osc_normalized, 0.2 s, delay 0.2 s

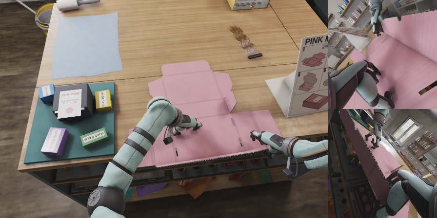R 488 -168 875, 12 6 -99, 87 47 13, 30, tips 12 10 91, 13 69 92, 5 37 63. L 580 69 861, 1 0 -100, -18 98 0, 30, tips 13 -10 91, 13 -69 91, 5 -37 63. Base. Camera 223 208 1606, 53 -8 -84, -13 -99 1

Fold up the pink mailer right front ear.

[0.072, 0.031, 0.013, -0.001, 0.006, 0.127, 0.26, 0.000, 0.000, 0.000, 0.000, 0.000, 0.000, 0.000, 0.000, 0.000, 0.000, 0.000, 0.000, 0.000, 0.000, 0.000, 0.18, 0.000, 0.000, 0.000, 0.000, 0.000, 0.000, 0.000, 0.000, 0.000, 0.000, 0.000, 0.000]
